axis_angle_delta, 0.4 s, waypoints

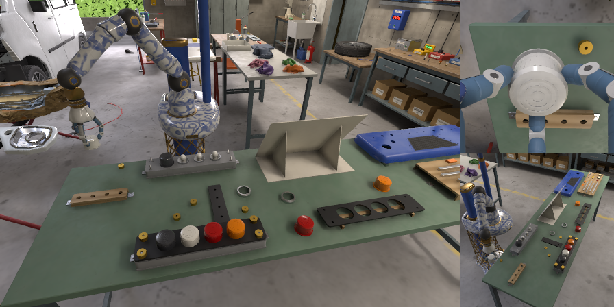R 343 -389 161, 0 -1 -100, 49 87 -1, 51, tips 0 -33 146, 30 17 146, -28 16 146. Base. Camera 1321 2 700, -81 17 -57, 20 98 1

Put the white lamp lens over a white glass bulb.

position: -3.3 0.2 -1.2; rotation: 0.21 0.96 0.16 0.5; gripper: 3.6; thumb: 0.0 1.0 -0.3; index: -1.3 -0.7 -0.5; middle: 1.4 -0.8 -0.4
base: 0.0 0.0 0.0
